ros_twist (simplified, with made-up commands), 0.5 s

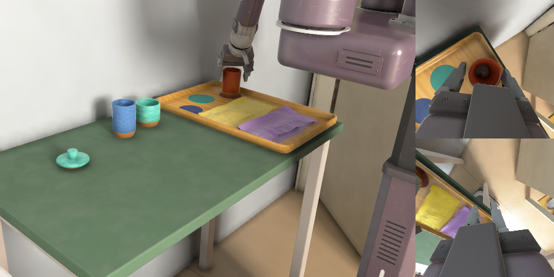R 304 -373 171, 0 0 -100, -60 -80 0, 30. L 520 -234 72, 39 -35 -85, -68 -74 0, 82. Base. Camera -287 925 480, 55 -72 -41, -77 -63 6

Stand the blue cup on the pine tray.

right_twist: {linear: {x: 0.000, y: 0.000, z: 0.000}, angular: {x: 0.00, y: 0.00, z: 0.00}}
right_gripper: {position: 0.030}
left_twist: {linear: {x: -0.028, y: 0.142, z: 0.084}, angular: {x: 0.04, y: 0.05, z: 0.16}}
left_gripper: {position: 0.082}
cmd_vel: {linear: {x: 0.000, y: 0.000}, angular: {z: 0.000}}
